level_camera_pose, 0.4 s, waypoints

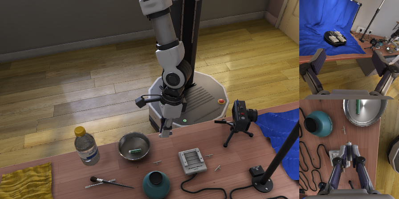R 21 648 471, -16 97 -18, -19 15 97, 11. L 747 507 956, -24 7 -97, -92 -33 20, 96. Camera 1473, -3 72 69, 100 4 0
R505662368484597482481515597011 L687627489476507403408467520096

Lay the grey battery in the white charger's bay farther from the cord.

R524673363491599486480512597000
